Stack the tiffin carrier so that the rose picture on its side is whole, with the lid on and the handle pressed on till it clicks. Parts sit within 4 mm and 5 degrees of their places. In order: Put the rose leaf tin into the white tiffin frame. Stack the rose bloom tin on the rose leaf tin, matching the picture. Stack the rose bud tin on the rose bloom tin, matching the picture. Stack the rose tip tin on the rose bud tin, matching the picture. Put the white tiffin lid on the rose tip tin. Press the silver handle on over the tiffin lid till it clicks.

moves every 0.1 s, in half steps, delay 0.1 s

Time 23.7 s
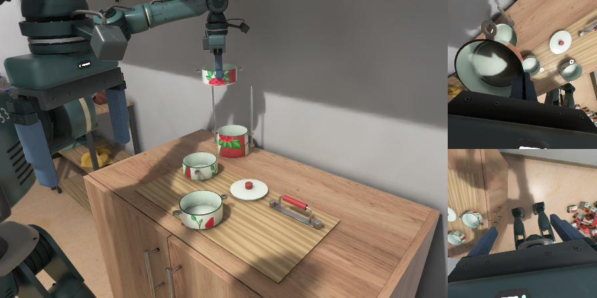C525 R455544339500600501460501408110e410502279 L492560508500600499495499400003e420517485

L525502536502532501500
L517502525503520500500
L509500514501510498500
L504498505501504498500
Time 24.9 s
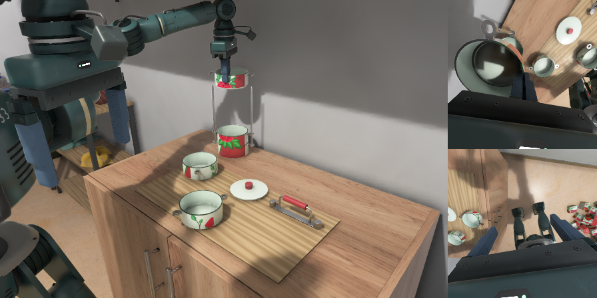C525 R455544339500600501460501408110e411502279 L496567516500600499464499407003e428524486

L499546502e491508506
L499536502
L500534500
L500538500
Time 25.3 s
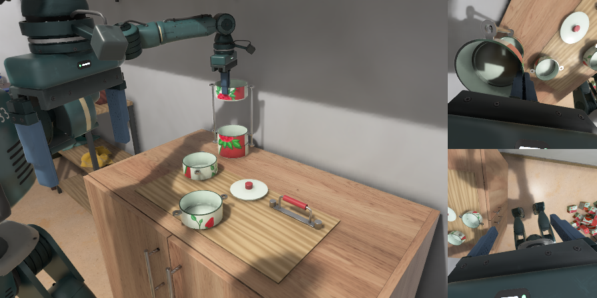C525 R455544339500600501460501408110e411502279 L496577516500600499463499407003e426527488

L499552502
L499564502
L499572502
L499576502
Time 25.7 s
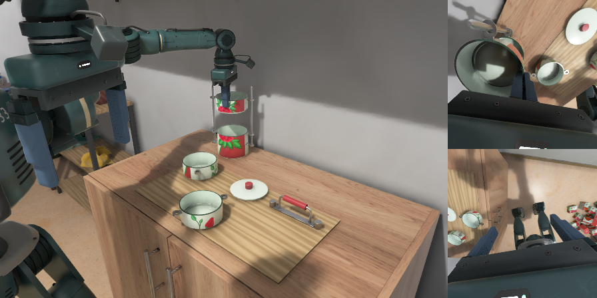C525 R455544339500600501460501408110e411502279 L496589516500600499463499407003e425530489

L500572500
L499566502503500500500
L500550500
L500534500
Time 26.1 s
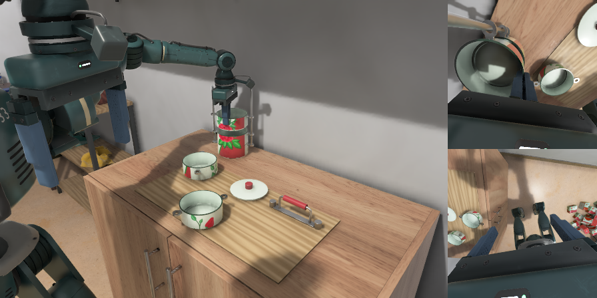C525 R455544339500600501460501408110e411502279 L496605516500600500463500407003e426534490

L499522502
L499516502
hold
hold
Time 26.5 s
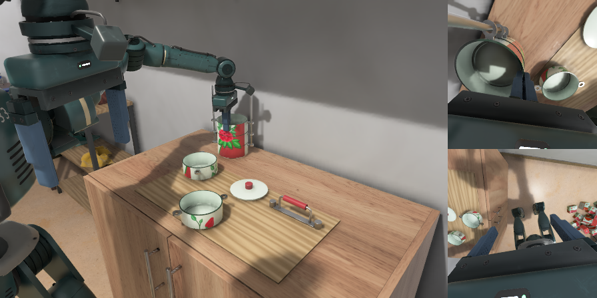C525 R455544339500600501460501408110e411502279 L496609516501600500463500407003e427535490

L500504500
hold
L500500500500500500500
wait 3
L500500500500500500521
hold
hold
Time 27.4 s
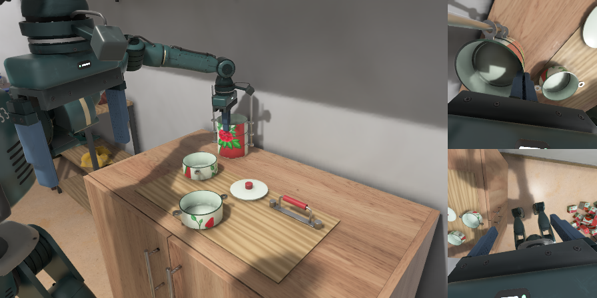C525 R455544339500600501460501408110e411502279 L496609516501600500463500407007e427535490

hold
hold
L500494500
L500486500500500503500
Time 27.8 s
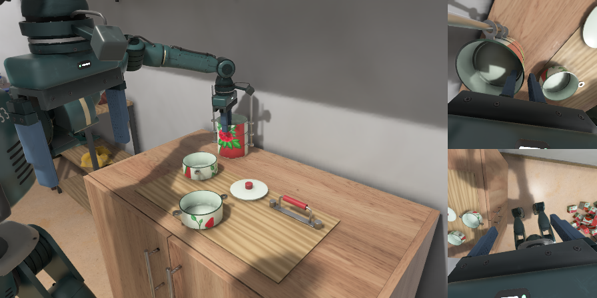C525 R455544339500600501460501408110e411502279 L496609516501600500463500407024e427535490

L500468497500496503500
L496450492500488500500
L491454476500466500500
L485470459498444499500
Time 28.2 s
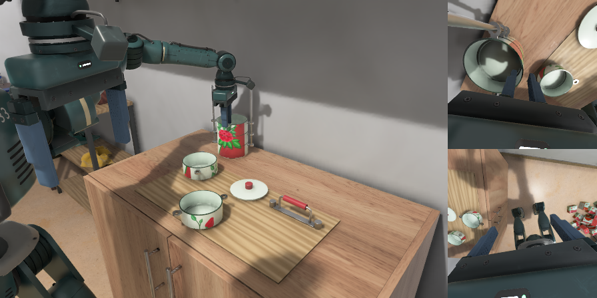C525 R455544339500600501460501408110e411502279 L495602516500600500467500406024e426533490

L483494455498432499500
L484510458500428500500
L485522459500426500500
L487528463498426499500
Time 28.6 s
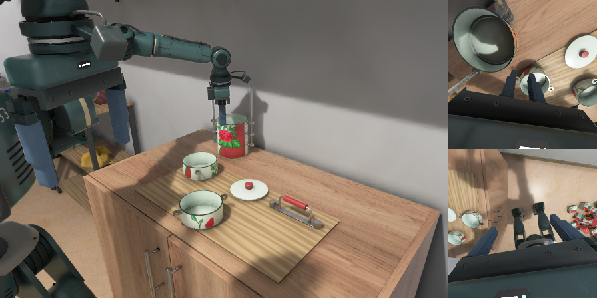C525 R455544339500600501460501408110e411502279 L492600507500600500513500401024e421527489

L487532468498426499500
L488536469500426500500
L490536470500428500500
L490538470500428497500
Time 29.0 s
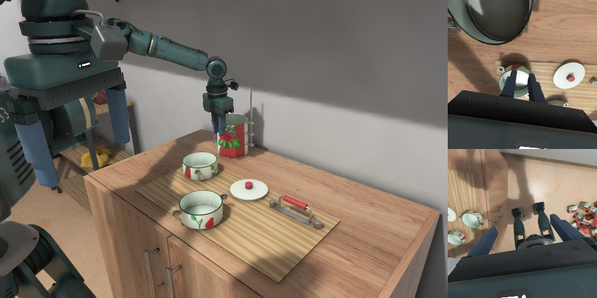C525 R455544339500600501460501408110e411502279 L489606499500600500563500423024e420524488

L489540472500428497500
L489540472500428500500
L491534476500436500500
L493528480498448499500e515492493
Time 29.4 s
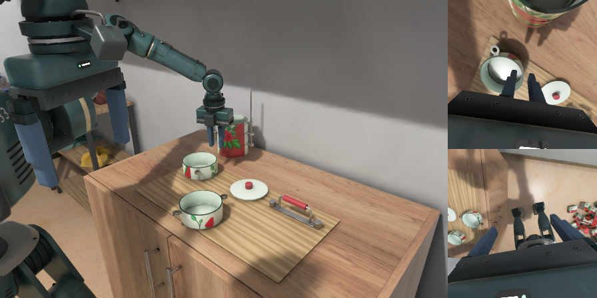C525 R455544339500600501460501408110e411502279 L486615493500600500594500467024e422522487

L493520485498464499500
L496514492500476500500
L498508496500488500500
hold
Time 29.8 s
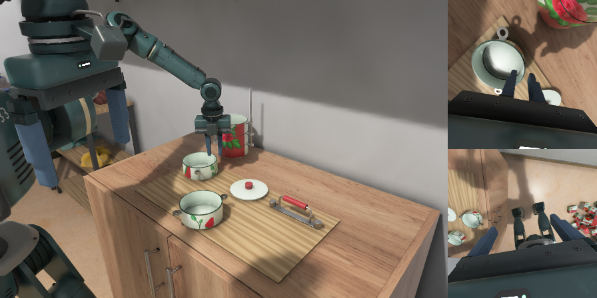C525 R455544339500600501460501408110e411502279 L485620489500600500600500496024e424520486

hold
L506506499
L510516497500502500500
L507532498
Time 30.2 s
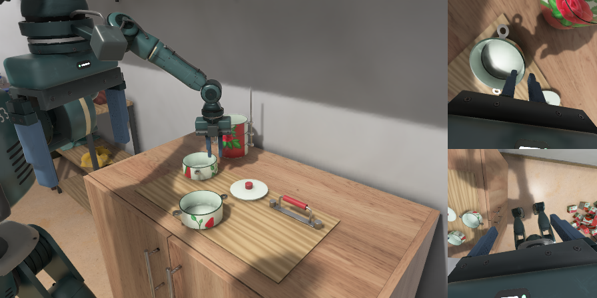C525 R455544339500600501460501408110e411502279 L485621489500600500600500498024e424521486

L503542500
L502538501
L502526501
L500514500
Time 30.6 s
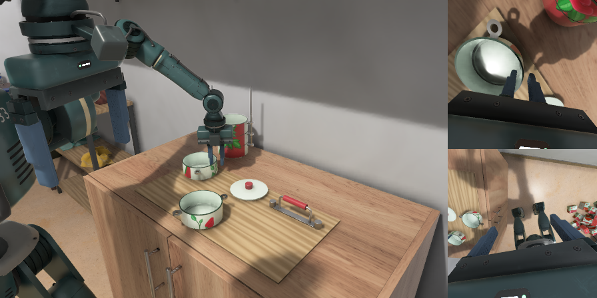C525 R455544339500600501460501408110e411502279 L486629489500600500600500497024e428525487

hold
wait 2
L500498500500500500476
hold
hold
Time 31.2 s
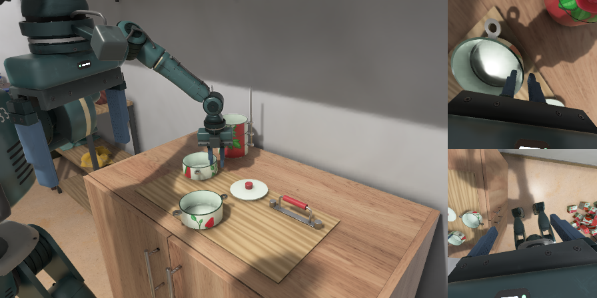C525 R455544339500600501460501408110e411502279 L486630489500600500600500497024e428526487

hold
hold
hold
L500496500
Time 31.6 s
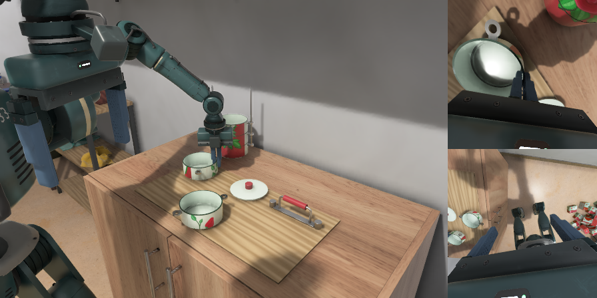C525 R455544339500600501460501408110e411502279 L486630489500600500600500497004e428526487

L500486500
L500466500500504500500
L502444501500508500500
L502424507500518500500
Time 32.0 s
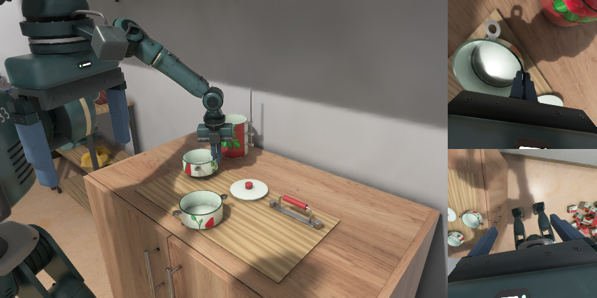C525 R455544339500600501460501408110e411502279 L486625489500600500600500495004e427524487

L505408514502532501500
L507400518500542503500
L507398520499548502500
L509400522499552502500
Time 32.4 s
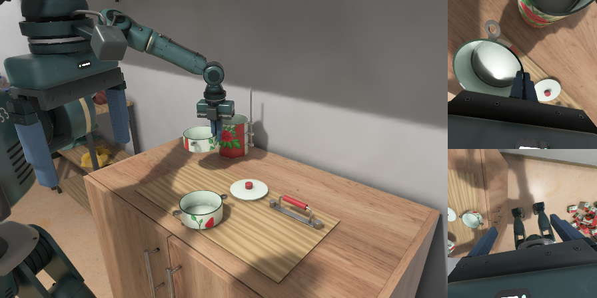C525 R455544339500600501460501408110e411502279 L488605492500600500595500470004e421518486

L509400522500554500500
L509400522500554500500
L510402520502554501500
L509406522502554501500
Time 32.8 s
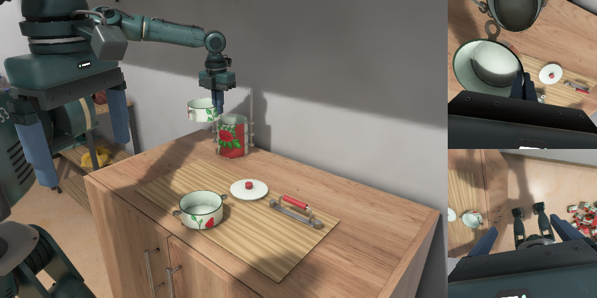C525 R455544339500600501460501408110e411502279 L489583497501600500576499435004e416517485

L509414522500554503500
L509428524499554502500e520498497
L511444528500554500500e522500497
L513458529502552501500
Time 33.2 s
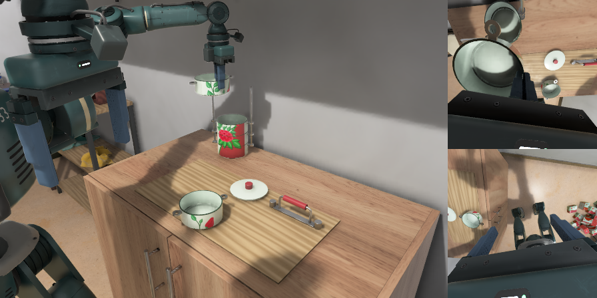C525 R455544339500600501460501408110e411502279 L491565502500600499544499410004e418516485

L513470532502552501500
L513482532502552501500
L512494534500554500500
L512502534500550500500
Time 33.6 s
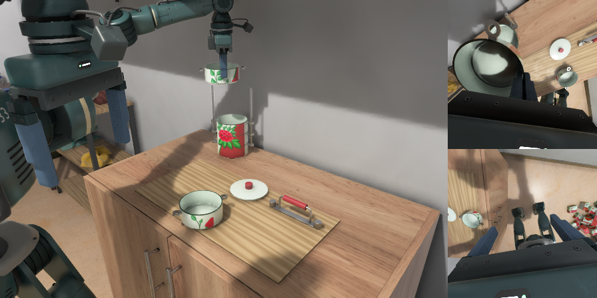C525 R455544339500600501460501408110e411502279 L494560509500600500505500400004e424518485

L510506530503542500500
L509508522503532500500
L507506515502520501500
L504504508500510500500
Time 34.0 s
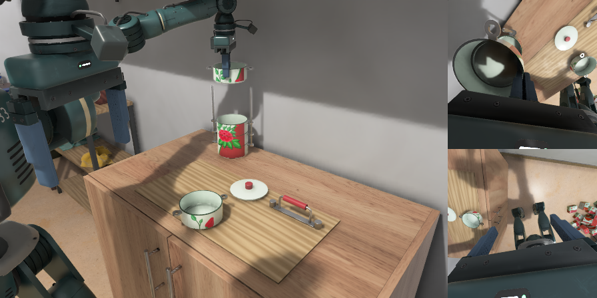C525 R455544339500600501460501408110e411502279 L497561515500600500477500403004e429522485

L500500503501504498500
hold
hold
hold
